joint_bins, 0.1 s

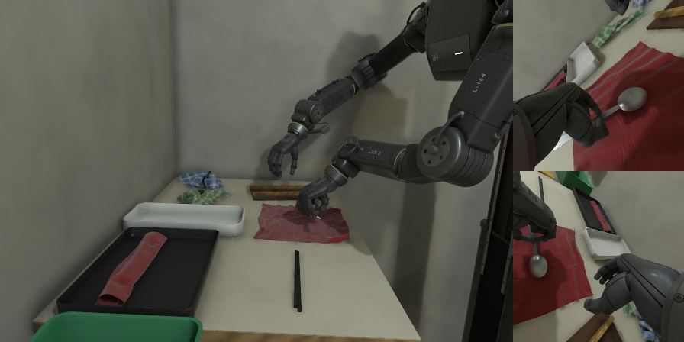R joints 36 61 -70 104 53 -32 8, 454 -230 110, -1 -1 -100, 77 64 -1, 37, tips 13 14 105, 18 64 105, 3 64 105, -11 65 102, -23 66 92. L joints 17 2 -70 81 -22 -76 79, 388 -78 29, 3 1 -100, -100 -8 -3, 0, tips 15 -29 91, 16 -45 91, 5 -38 54, -9 -35 48, -18 -35 44. Torso joints 933. Base. Camera 483 853 373, 5 -97 -24, -100 -6 2

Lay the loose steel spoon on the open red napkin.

128 128 128 128 128 128 128 118 128 128 128 128 128 128 128 128 128 128 128 128 128 128 128 129 125 125 123 128 129 132 0 128 128 128 128 128 128 128 128 128 128 128 128 128 128 128 128 128 128 128
